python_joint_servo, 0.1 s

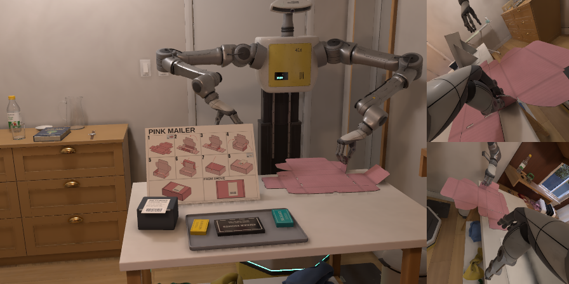R joints 15 89 -31 130 92 -42 -21, 470 -354 191, 0 0 -100, 50 87 0, 104, tips 9 -10 133, 25 113 135, 6 113 135, -11 114 131. L joints 62 61 -91 111 101 -26 -44, 522 158 55, 0 -8 -100, -2 100 -8, 0, tips 17 -41 134, 27 -54 135, 6 -56 134, -12 -56 132. Torso joints 806. Base. Camera 2360 -526 633, -97 6 -25, 6 100 -2
right.servo_j([0.270, 1.561, -0.538, 2.272, 1.608, -0.734, -0.362])
right.gripper.move(0.104)
right.move_thumb(0.009, -0.010, 0.133)
right.move_index(0.025, 0.113, 0.135)
right.move_middle(0.006, 0.113, 0.135)
right.move_ring(-0.011, 0.114, 0.131)
left.servo_j([1.081, 1.060, -1.589, 1.945, 1.756, -0.455, -0.761])
left.gripper.move(0.000)
left.move_thumb(0.017, -0.041, 0.134)
left.move_index(0.027, -0.054, 0.135)
left.move_middle(0.006, -0.056, 0.134)
left.move_ring(-0.012, -0.056, 0.132)
torso.move(0.806)
base.move(0.000, 0.000, 0.000)

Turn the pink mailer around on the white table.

right.move_thumb(0.008, -0.009, 0.133)
right.move_middle(0.007, 0.113, 0.136)
right.move_ring(-0.012, 0.115, 0.131)
left.servo_j([1.075, 1.069, -1.559, 1.885, 1.803, -0.486, -0.799])
left.move_thumb(0.021, -0.072, 0.119)
left.move_index(0.020, -0.037, 0.127)
left.move_middle(0.006, -0.050, 0.131)
left.move_ring(-0.011, -0.049, 0.129)
